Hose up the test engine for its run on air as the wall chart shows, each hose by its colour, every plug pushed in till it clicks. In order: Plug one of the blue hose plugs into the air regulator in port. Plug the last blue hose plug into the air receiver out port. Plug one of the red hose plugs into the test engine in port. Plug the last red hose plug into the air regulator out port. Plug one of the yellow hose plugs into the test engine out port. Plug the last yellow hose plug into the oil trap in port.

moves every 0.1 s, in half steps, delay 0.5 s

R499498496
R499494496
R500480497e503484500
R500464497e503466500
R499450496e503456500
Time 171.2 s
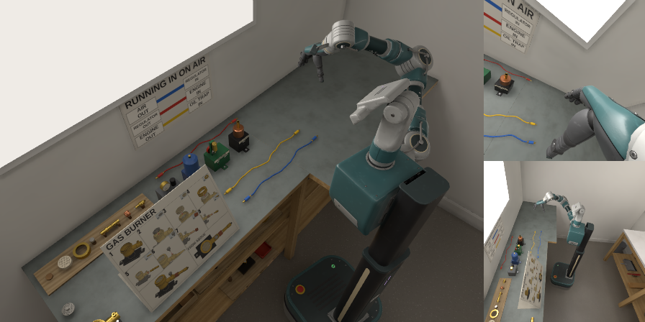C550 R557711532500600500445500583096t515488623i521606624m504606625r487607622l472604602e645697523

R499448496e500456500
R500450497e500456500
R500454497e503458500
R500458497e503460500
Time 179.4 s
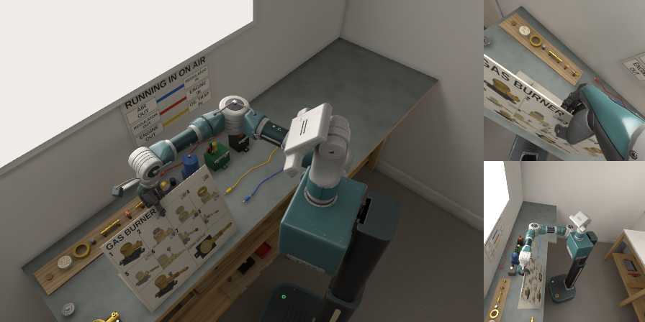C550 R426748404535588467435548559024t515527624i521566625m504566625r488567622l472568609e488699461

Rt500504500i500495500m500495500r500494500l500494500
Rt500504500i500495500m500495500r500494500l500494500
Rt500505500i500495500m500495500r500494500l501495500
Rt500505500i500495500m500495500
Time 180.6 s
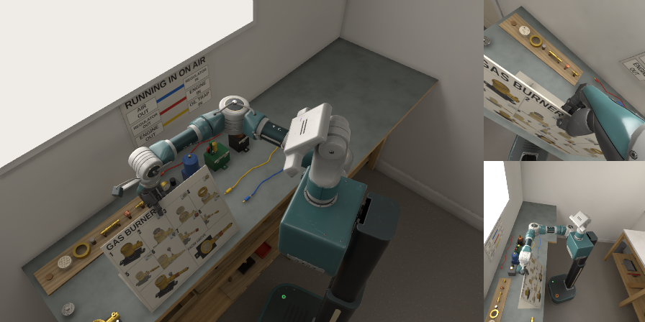C550 R426748404535588467435548559000t515538624i521552625m504552625r487552622l472551610e488699462

Rm501489494l502498499
R501488498497500497500
R500468500489500491500
R503446497484498488500
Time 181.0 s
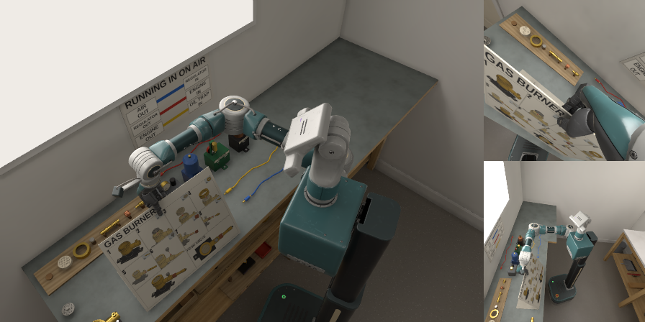C550 R426748404535588467435548559000t516540623i521552625m504552625r487551621l472549610e488699462

R511432489484498488500
R517434481487498491500t504538477r500498499l499500500
R522446475
R519464480
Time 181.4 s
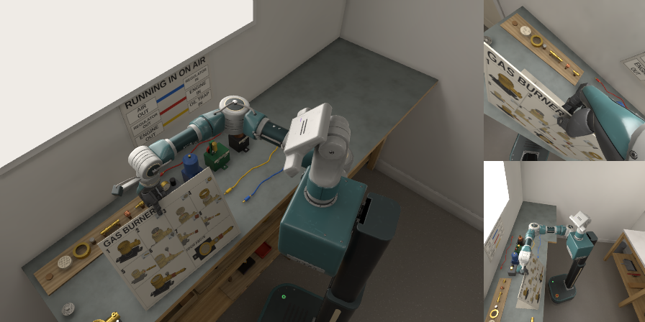C550 R426746404538585464436552557000t516540623i521552625m506551625r488550621l473548609e488699462

R511482489
hold
hold
hold
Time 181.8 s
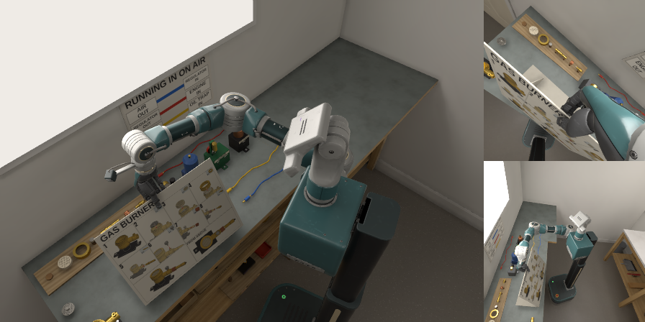C550 R429733401543580457439560551000t516540624i521552625m506551625r487549621l473548609e488694461

hold
hold
R501500496
hold
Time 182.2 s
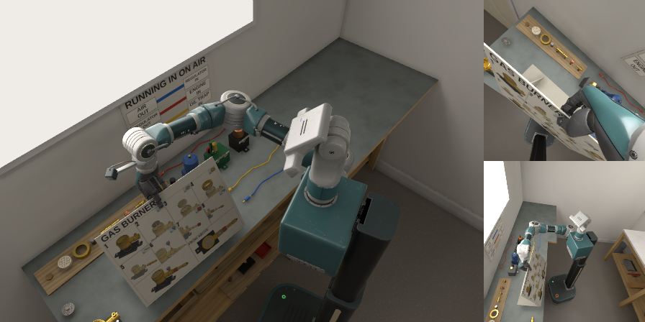C550 R430731400543580458439560551000t516540624i521552625m506551625r487549621l473548609e488693461

hold
Rt503538477i498476487r501498500
hold
B498498499
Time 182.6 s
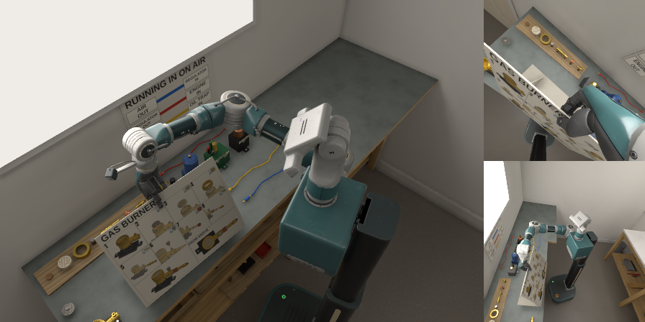C550 R430731400543580458439560551000t516540624i521552625m506551625r487549621l473548609e488693461

B492492497
B483483493
B474474489
B466467486
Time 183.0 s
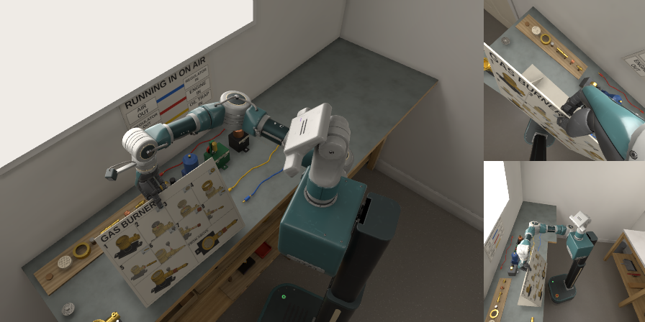C550 R430731400543580458439560551000t516540624i521552625m506551625r488549621l473548609e488693461

B460461484
R504498501 B455457482
B453455480
B452455480
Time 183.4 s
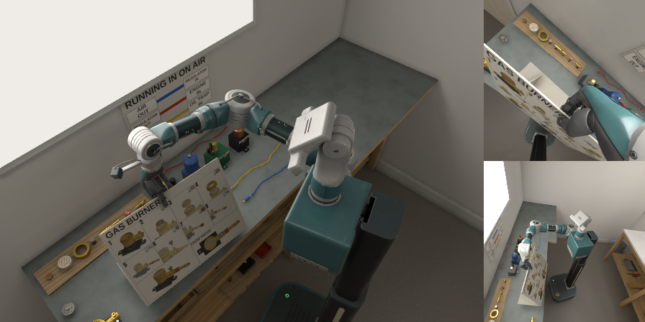C550 R438731404543580457440560553000t516540624i521552625m506551625r488550622l473548609e498693465

B454456481
B457458483
B462463484
B468469487
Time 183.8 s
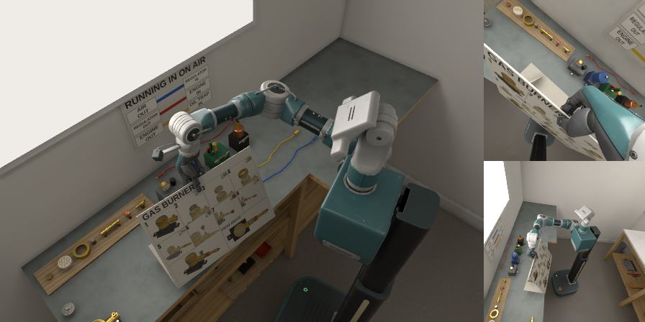C550 R466731418540580455443560556000t516540624i521552625m506551625r488549622l473548609e528693475

B476477490
B484485494
B493493497
B499495498
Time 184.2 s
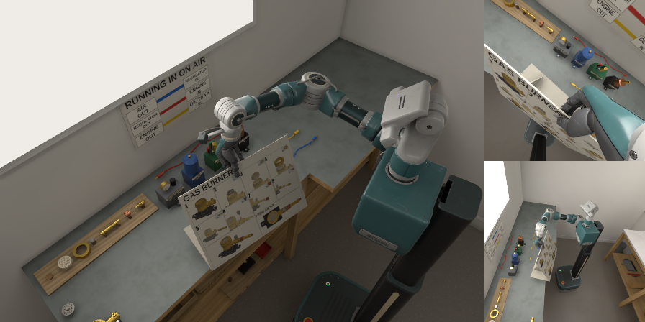C550 R493731431537580452446560558000t516540624i521552625m506551625r488549621l473548609e558693484

B501490497
B501481495
B500472493
Rt502538478r500496498 B499465491
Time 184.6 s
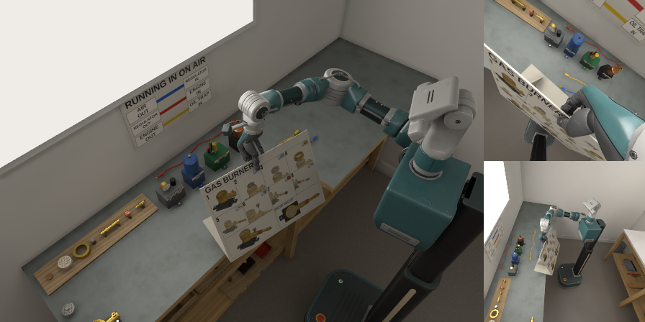C550 R505731435536580452447560560000t516540624i521552625m506551625r488549621l473548609e570693486

B499458489
B499453487
B500449486
B500446486
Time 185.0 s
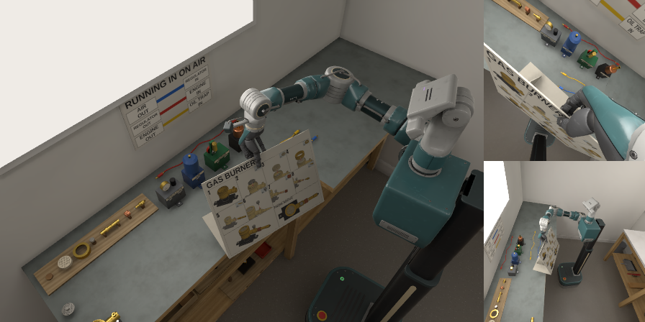C550 R508731442536580451448560560000t516540624i521552625m506551625r488549622l473548609e575693494

B500444486
B499444485
B499445485
B499447485
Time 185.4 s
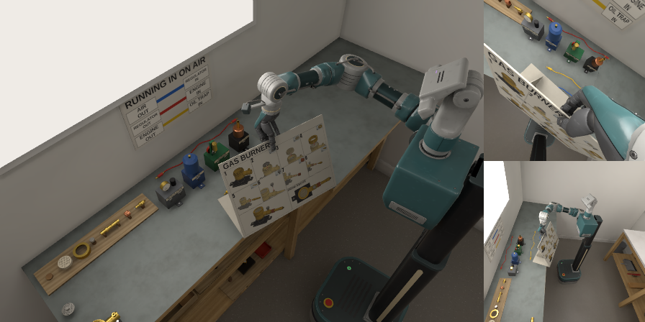C550 R522731462534580450450560562000t516540624i521552625m506551625r487549621l473548609e590693511

B500449486
B500454488
B500459490
B499466491
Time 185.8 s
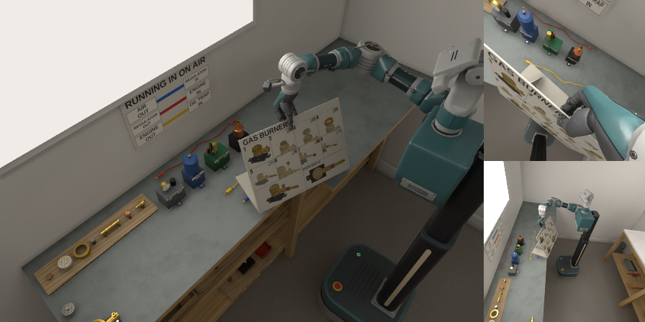C550 R539731486532580449453560564000t516540624i521552625m506551625r487549621l473548609e610693532

B500473492
B500481494
B500489497
hold
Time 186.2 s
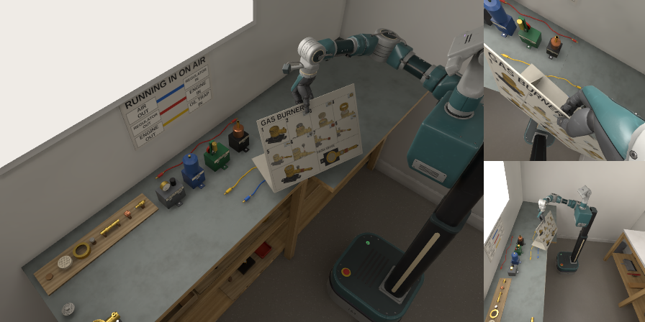C550 R553731504530580447455560566000t516540624i521552625m506551625r487549621l473548609e623693545

hold
hold
hold
hold
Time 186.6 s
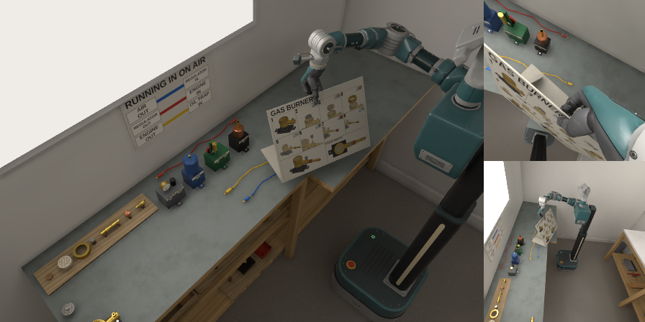C550 R562731514529580447456560567000t516540624i521552625m506551625r487549621l473548609e634693555

hold
hold
hold
R517498523500504500500e521484515
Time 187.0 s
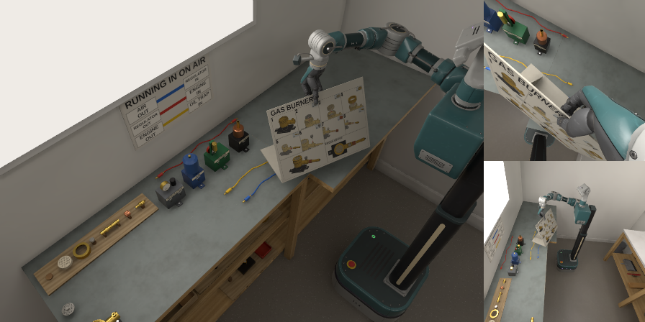C550 R561731513529580447456560567000t516540624i521552625m506551625r487549621l473548609e634693555

R535498551500508500500e550482534
R549496578498512501500e564492545
R556500588497514499500
R558500591499516498500
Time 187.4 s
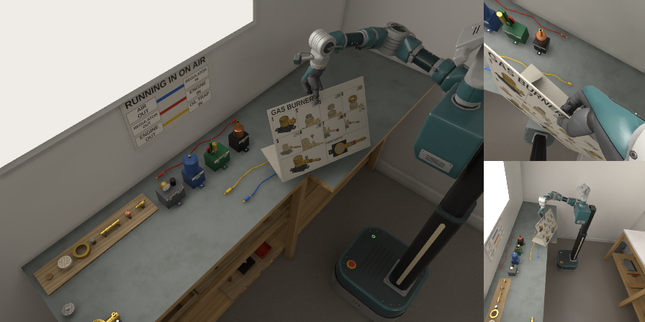C550 R561731514529580447456560567000t516540624i521552625m506551625r487549621l473548609e634693555

R559500588499516498500
R559498588499514498500
R558500591499514498500
R558498591497516499500
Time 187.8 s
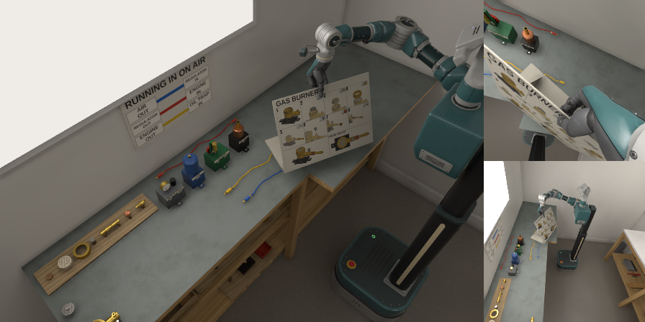C550 R570731528524579444462561570000t516540624i521552625m506551625r487549621l473548609e647691564

R557498589498516501500
R557498589500514500500
R559500588499514498500
R559500588497516499500
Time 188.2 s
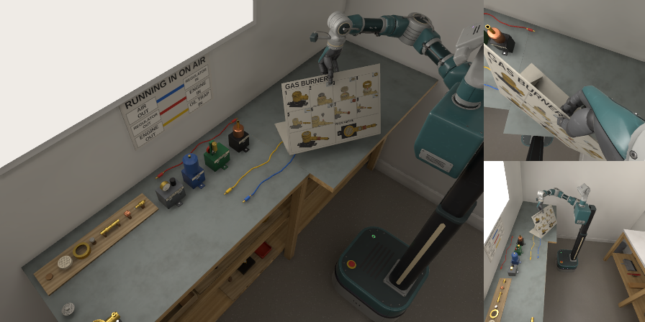C550 R581731546519579441469561573000t516540624i521552625m506551625r487549621l473548609e659693570

R559500588498516501500
R559498588500514500500e544496503
R557498589499514498500
R557498589499516498500
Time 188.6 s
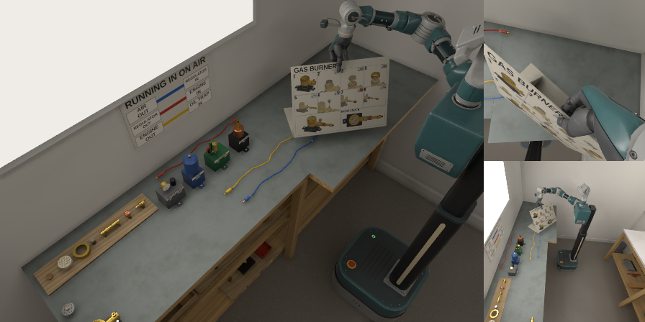C550 R594732568511578439478562575000t516540624i521552625m506551625r487549621l473548609e676695575

R558502587500516500500
R550518575500512500500
R539534558498510501500
R521544529
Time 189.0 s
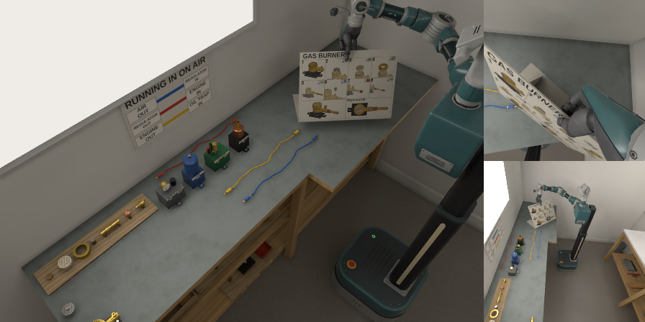C550 R606732588504577437487563576000t516540624i521552625m506551625r487549621l473548609e686695576

R507542507
R500524496
hold
hold
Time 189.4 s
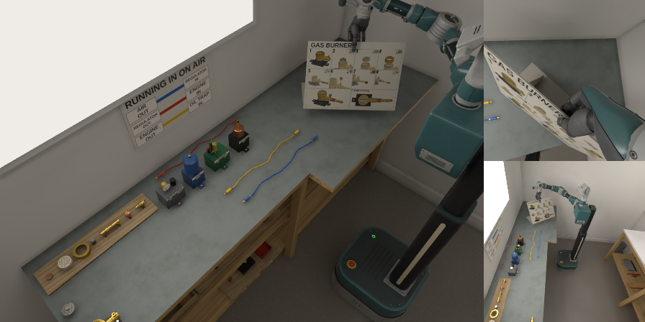C550 R616736605498577436494564577000t516540624i521552625m506551625r487549621l473548609e691698576

hold
hold
hold
R498496497
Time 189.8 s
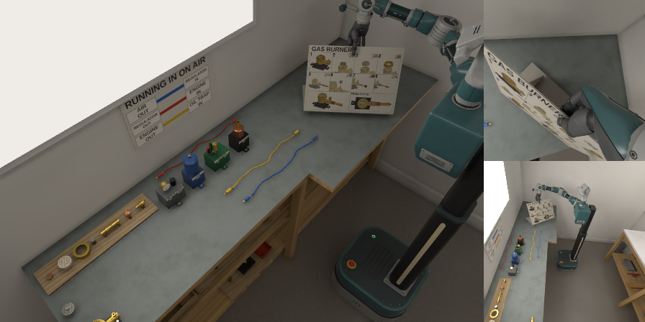C550 R616742607497577436494564577000t516540624i521552625m506551625r487549621l473548609e692700577

hold
hold
Rt502538477i497475486m499490495r501496499
hold
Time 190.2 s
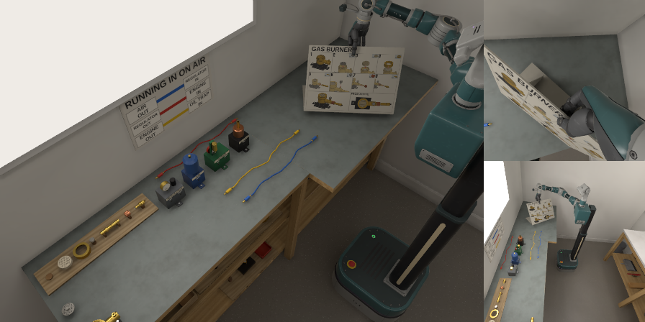C550 R617742607497577436494564577000t516540624i521552625m506551625r487549621l473548609e692700577

Ri497475487m500491496
R501500497499502498500i497476487m501494497r501495498
R500506500
R498510501497502499500m500492496
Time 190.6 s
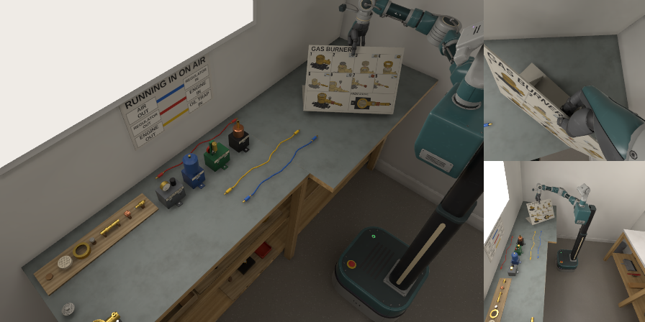C550 R616742607497577436494564577000t516540624i521552625m505551625r487549621l473548609e692700577

R498508501
R500508500497502499500
R500508500t502538477i497475486m501494497
R500508500
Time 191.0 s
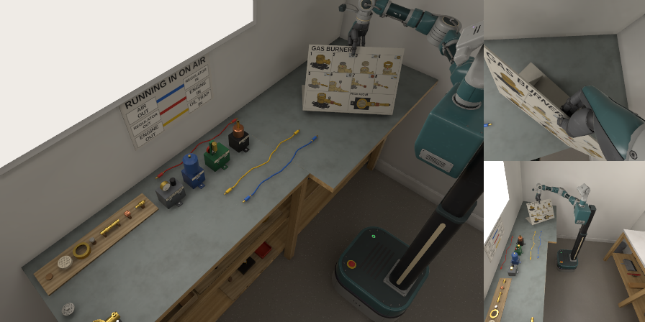C550 R616743607497577436495564577000t516540624i521552625m504551625r487548622l473548609e692700577

R500508500500502500500
R499510498
R499510498
R501508497497500499500
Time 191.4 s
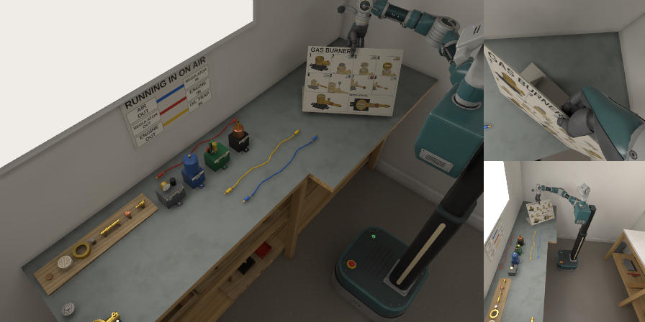C550 R616745608496576435496565576000t515540624i521552625m503551625r487548622l473548609e691701577

R501508497
R501508497
R501496497
R501496497
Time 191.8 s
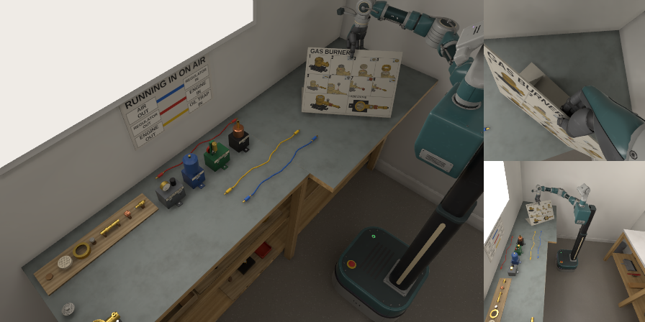C550 R616748608496576435497565576000t515539624i521552625m503551625r487548622l473548609e690702577

hold
hold
hold
hold
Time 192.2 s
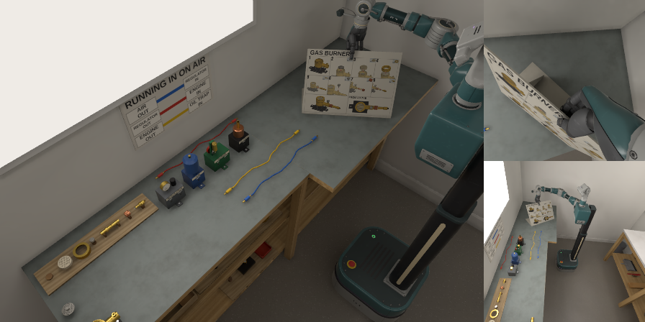C550 R616748608496576435497565576000t515539624i521551625m503551625r487548622l473548609e690703577

R500500496
R500502496
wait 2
Rt501539477i497476487
hold
R501498497
